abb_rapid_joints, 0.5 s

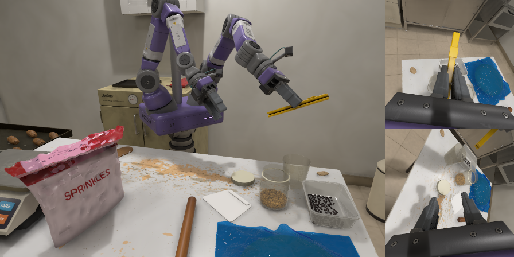R joints -68 34 -66 129 -49 -17 157, 507 -83 194, 72 18 -67, 69 -12 72, 47. L joints -22 47 -1 74 99 -38 101, 706 53 255, 80 17 -57, 37 -89 25, 12. Torso joints 133. Camera 1203 -546 457, -83 43 -36, 47 88 -3
T_ROB_R: MoveAbsJ [-68.1,33.8,-65.6,128.9,-49.3,-17.1,157.3], vmax, fine, tool0;
T_ROB_R: g_MoveTo 46.6;
T_ROB_L: MoveAbsJ [-22.2,47.2,-1.4,74.1,98.6,-38.5,101.1], vmax, fine, tool0;
T_ROB_L: g_MoveTo 12.1;
Set_torso [132.9];

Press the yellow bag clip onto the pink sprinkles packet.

T_ROB_R: MoveAbsJ [-79.5,52.2,-70.2,130.7,-26.0,-38.6,142.0], vmax, fine, tool0;
T_ROB_L: MoveAbsJ [-16.7,42.9,0.7,71.3,114.0,-53.8,95.1], vmax, fine, tool0;
T_ROB_L: g_MoveTo 0.0;
